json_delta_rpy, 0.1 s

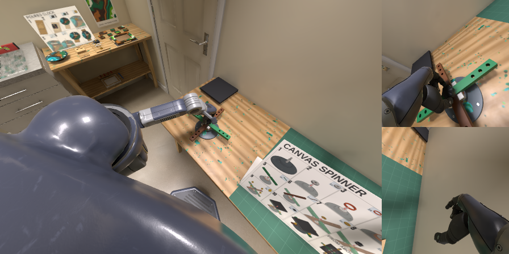R 584 -539 332, 27 -30 -92, 75 66 0, 47, tips 15 5 124, 14 89 125, 6 44 74, -10 40 66, -21 39 59. L 493 192 90, 0 0 -100, -97 22 0, 17, tips 15 -24 124, 15 -69 125, 7 -44 69, -10 -40 61, -21 -40 56. Base. Head 34 57. Camera 91 38 677, 44 30 -84, 56 -83 0

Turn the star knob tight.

{"left": {"position": {"x": -1.0, "y": -0.2, "z": -0.7}, "rotation": {"roll": 0.1, "pitch": 0.0, "yaw": -8.0}, "grip": 0.02, "middle": {"middle_x": 0.0, "middle_y": 0.0, "middle_z": -1.2}}}
